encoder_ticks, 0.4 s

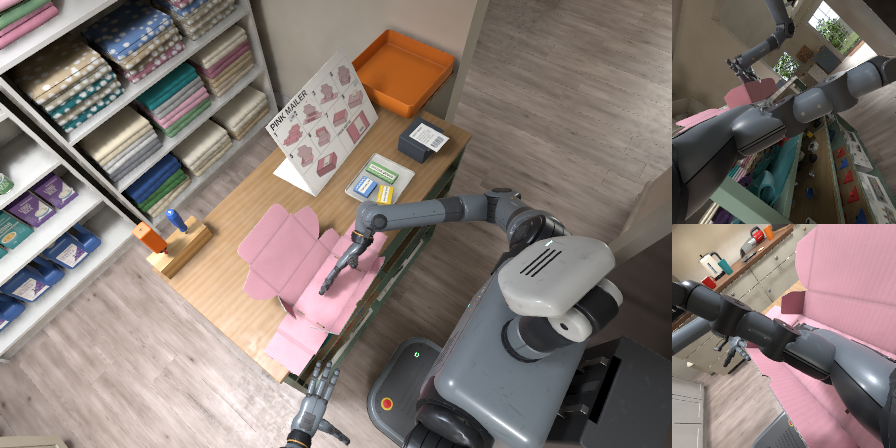R joints 18 44 -36 112 93 -67 25, 391 -26 922, -72 50 -49, 68 66 -32, 96, tips 124 2 32, 33 142 97, 6 153 102, -22 144 97. L joints -24 24 8 99 99 -79 -109, 326 249 759, 30 -48 -83, -13 84 -53, 96, tips 124 -1 32, 34 -145 93, 6 -152 102, -22 -144 97. Torso joints 721. Base. Camera 181 250 1970, 32 -35 -88, -80 -59 -6
2248,2550,1642,3326,3104,1287,2329,96,124,2,32,33,142,97,6,153,102,-22,144,97,1770,2319,2145,3176,3174,1153,806,96,124,-1,32,34,-145,93,6,-152,102,-22,-144,97,721,0,0,2048

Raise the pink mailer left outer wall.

2269,2537,1627,3286,3116,1261,2350,96,124,1,31,33,142,97,6,153,102,-22,148,93,1786,2320,2145,3164,3173,1154,808,96,124,-1,32,34,-145,94,6,-153,102,-22,-144,96,720,0,0,2048
